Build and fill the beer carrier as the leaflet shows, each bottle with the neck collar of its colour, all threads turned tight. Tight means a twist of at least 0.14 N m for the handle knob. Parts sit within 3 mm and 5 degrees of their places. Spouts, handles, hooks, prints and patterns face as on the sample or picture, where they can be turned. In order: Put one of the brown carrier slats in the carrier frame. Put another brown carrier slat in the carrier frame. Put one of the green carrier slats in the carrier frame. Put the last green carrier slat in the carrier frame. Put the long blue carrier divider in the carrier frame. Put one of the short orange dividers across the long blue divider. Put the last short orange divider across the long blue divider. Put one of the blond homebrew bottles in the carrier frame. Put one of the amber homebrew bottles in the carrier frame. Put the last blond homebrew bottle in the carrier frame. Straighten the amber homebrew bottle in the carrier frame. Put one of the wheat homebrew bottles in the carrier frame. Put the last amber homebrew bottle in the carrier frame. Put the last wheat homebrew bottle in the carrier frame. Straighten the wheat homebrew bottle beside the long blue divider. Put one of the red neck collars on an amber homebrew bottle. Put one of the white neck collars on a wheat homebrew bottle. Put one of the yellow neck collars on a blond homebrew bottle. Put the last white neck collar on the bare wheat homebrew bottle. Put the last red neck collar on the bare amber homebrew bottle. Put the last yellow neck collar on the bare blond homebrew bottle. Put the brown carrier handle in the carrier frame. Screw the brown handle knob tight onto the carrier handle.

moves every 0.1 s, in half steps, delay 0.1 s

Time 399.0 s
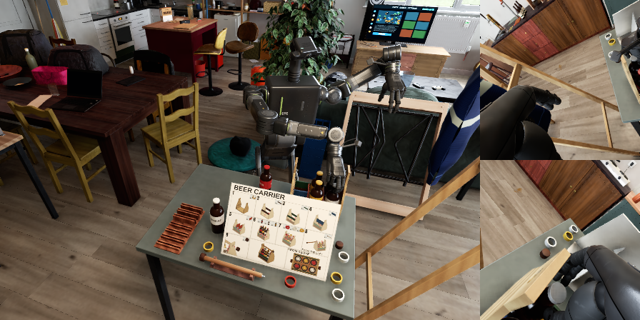C536 R606703485500600500500500400038t515520624i524573626m506573625r490540564l479539557e530653536 L666635546500600500494500600096t515512623i524395624m506394625r490460566l479461560e698616635

R459442520500472500500r500500501e432470496
R443454528500466500500l500500502e413476497
R433460533500462500500e403482502
R428460534502462500500e402488508
R428458534502462500500e403490514
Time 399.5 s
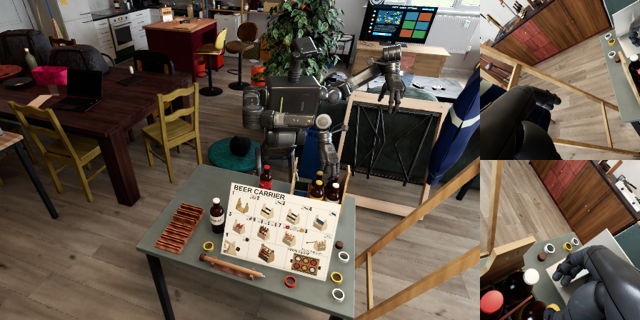C536 R595690490500600499526499403037t515520624i524573626m506573625r490540566l479539560e512647536 L666635546500600500494500600096t515512623i524395624m506394625r490460566l479461560e698616635

R431462532502462500500e413494518
R429462532500462500500e410498523
R428466534500462500500e413502528
R424474533502464500500e419506531
R422476533502462500500e420510535
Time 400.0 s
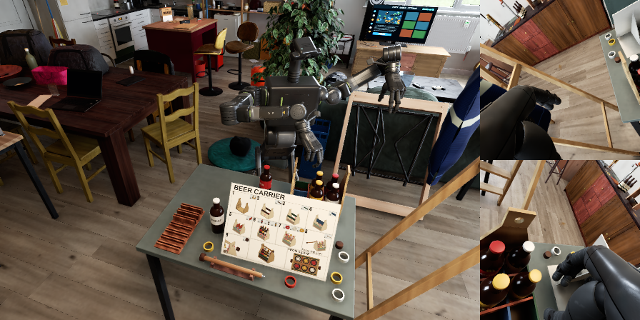C536 R577680499500600499557499418037t515520624i524573626m506573625r490540566l479539560e487646541 L666636546500600500494500600096t515512623i524395624m506394625r490460566l479461560e698616635

R422490535502462500500e422514539
R424498535502462500500
R427510532502462500500
R429520530500462500500
R433530531500462500500
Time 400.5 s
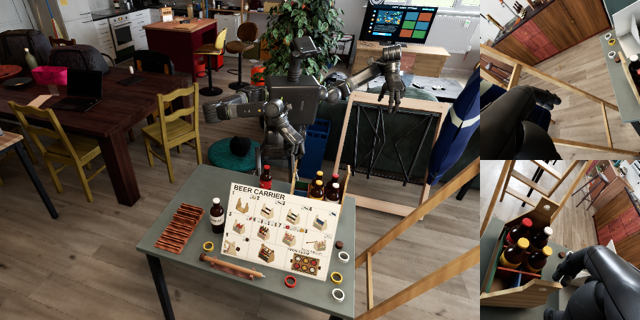C536 R557678508500600500582500442037t515520624i524573626m506573625r490540566l479539560e468650552 L666635546500600500494500600096t515512623i524395624m506394625r490460566l479461560e698616635

R435538531502462500500
R437544531502462500500
R439546529500462500500
R446546526500464500500
R454546522502466500500
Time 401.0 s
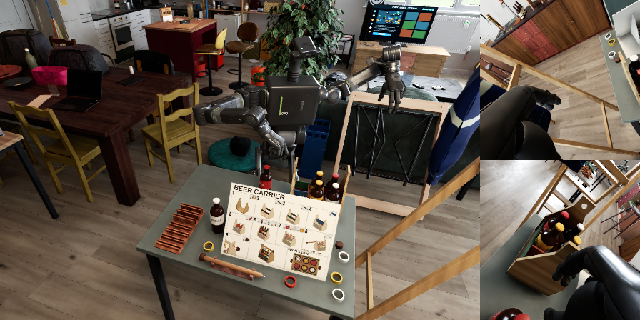C536 R541688516500600499596499473037t515520624i524573626m506573625r490540566l479539560e455658563 L666635546500600500494500600096t515512623i524395624m506394625r490460566l479461560e698616635

R470540514502474500500
R483532506500484500500
R493518503500492502500
hold
R500498500
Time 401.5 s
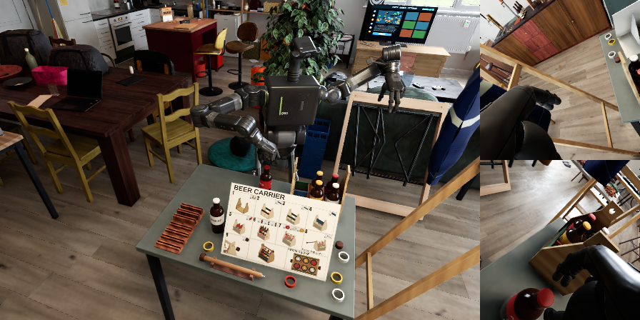C536 R533697519500600500600500493037t515520624i524573626m506573625r490540566l479539560e452663567 L666635546500600500494500600096t515512623i524395624m506394625r490460566l479461560e698616635

hold
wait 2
R500500498
R503500496
hold
R500500500
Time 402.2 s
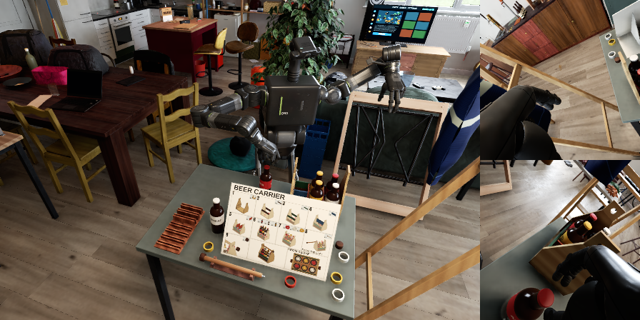C536 R534697519500600500600500493037t515520624i524573626m506573625r490540566l479539560e452663567 L666635546500600500494500600096t515512623i524395624m506394625r490460566l479461560e698616635

hold
hold
R498514500
R498530500
R498542502e495510507
R500544502e495508507
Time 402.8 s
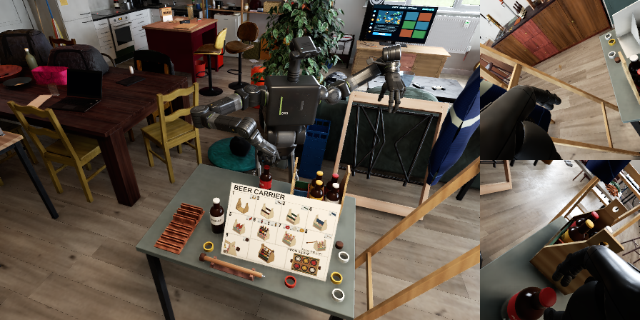C536 R534701519500600500600500493037t515520624i524573626m506573625r490540566l479539560e452664567 L666635546500600500494500600096t515512623i524395624m506394625r490460566l479461560e698616635

R500540502
R500530500
R498516500
R500504500
hold
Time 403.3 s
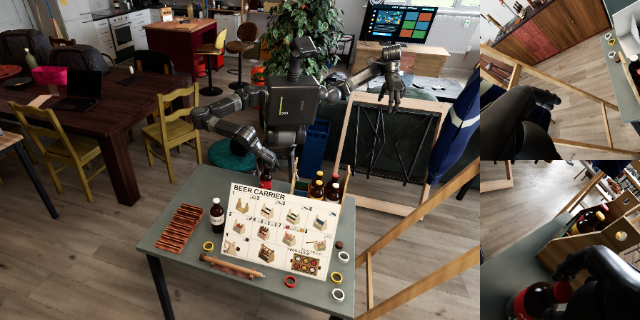C536 R534710519500600500600500493037t515520624i524573626m506573625r490540566l479539560e451666568 L666635546500600500494500600096t515512623i524395624m506394625r490460566l479461560e698616635

hold
Rt500503500i500496500m500497500
Rt500505500i500494500m500495500
Rt500505500i500494500m500495500
Rt500505500i500494500m500495500
Rt500504500i500494500m500495500
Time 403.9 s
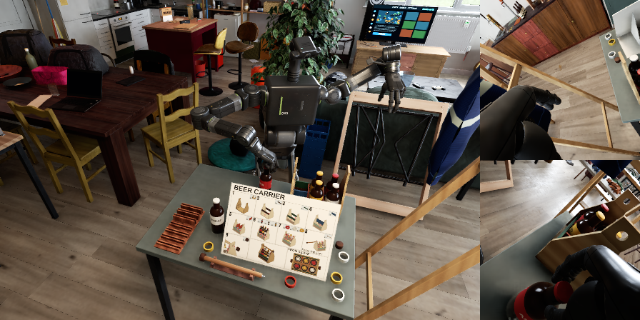C536 R534710520500600500600500493029t515525624i524568626m506569625r490540566l479539560e451666568 L666635546500600500494500600096t515512623i524395624m506394625r490460566l479461560e698616635

Rt500504500i500494500m500495500
Rt500499500i500493500m500495500
Rt500499500i500499499m500494500
Rt501508498i499495498m500497498r500500499l500500499
Rt502517496i499494498m500496498r500500497l501500497
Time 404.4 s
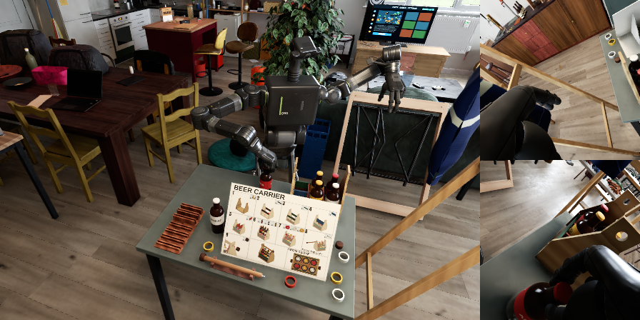C536 R534709519500600500600500493022t515525625i524562626m506562626r490540566l479539560e451666568 L666635546500600500494500600096t515512623i524395624m506394625r490460566l479461560e698616635

Rt502520495i499492498m499495497
Rt501514497i499493498m499495498r500500497
Ri498491497r500500497l501500497
R498492500m500494497
R498484498r500500497
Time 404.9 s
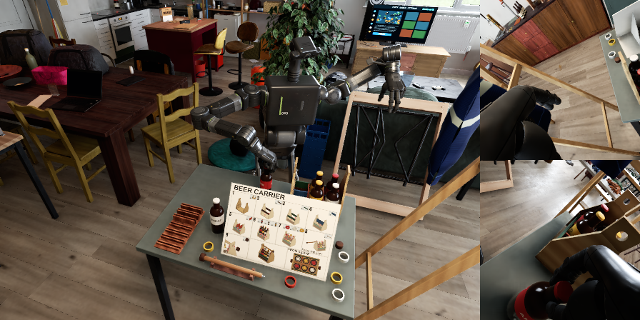C536 R534709519500600500600500493019t515529624i524562626m506563625r490540562l479539557e451666568 L666635546500600500494500600096t515512623i524395624m506394625r490460566l479461560e698616635

R501464494t502514496r500500497l500500498
R506444489t502516495m500493497l500500498
R511426477t502518494i498490497r500501497l500500498
R516420462t502519494m500492497l500501498
R524418445500498498500
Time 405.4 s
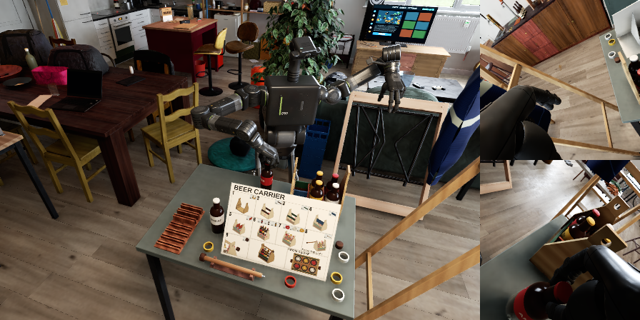C536 R535700517500600500600500493019t515529624i524562626m506563625r491540558l479539553e453664565 L666635546500600500494500600096t515512623i524395624m506394625r490460566l479461560e698616635

R528424433500496500500i498489496r499501499e553468445
R531426426500494500500e566460439
R534428422498494500500r499502499l500501499
R537430425498492500500
R543432427498488500500
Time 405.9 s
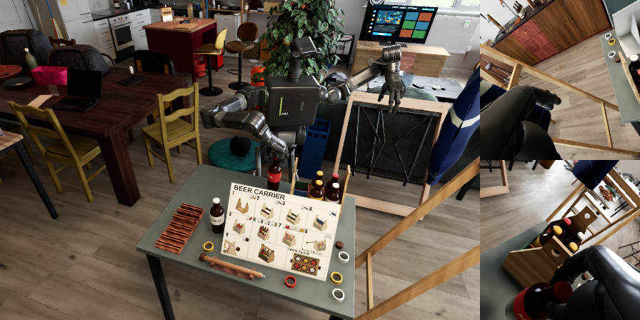C536 R542681499500600501600500497019t515529624i524562626m506563625r490541557l479541551e468656551 L666635546500600500494500600096t515512623i524395624m506394625r490460566l479461560e698616635

R554438435500482500500
R566446449500478502500
R577458469498472502500
R580474490498468500500
R573496515498464500500
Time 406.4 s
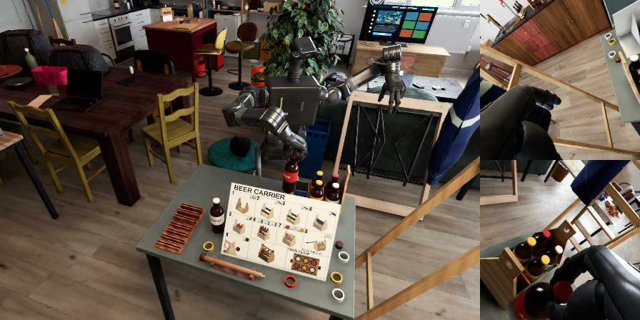C536 R557667484500600501599500514019t515529624i524562626m506563625r490542556l478541551e497645538 L666635546500600500494500600096t515512623i524395624m506394625r490460566l479461560e698616635

R560516531498464500500e551500495
R539538540498466500500
R522552540500470500500
R508560531500478500500
R503554521500484500500
